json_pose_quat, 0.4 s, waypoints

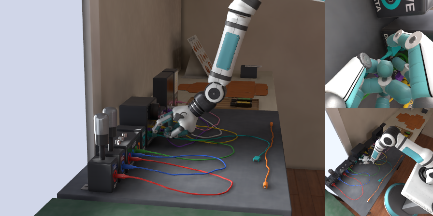R 733 32 33, 73 -1 -68, 22 -94 25, 30, tips 0 16 122, 33 -12 148, 19 26 146, 17 -12 101, 23 8 78. Base. Camera 407 1730 519, 18 -96 -21, -98 -19 0
{"arm": {"position": [0.733, 0.032, 0.033], "rotation": [0.070, 0.904, 0.152, 0.393], "gripper": 0.030, "thumb": [0.000, 0.016, 0.122], "index": [0.033, -0.012, 0.148], "middle": [0.019, 0.026, 0.146], "ring": [0.017, -0.012, 0.101], "little": [0.023, 0.008, 0.078]}, "base": [0.000, 0.000, 0.000]}

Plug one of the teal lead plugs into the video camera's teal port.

{"arm": {"position": [0.730, 0.032, 0.035], "gripper": 0.037, "thumb": [0.000, 0.028, 0.101], "index": [0.030, -0.010, 0.147], "middle": [0.018, 0.025, 0.147], "ring": [0.012, -0.017, 0.094], "little": [0.020, 0.007, 0.094]}}
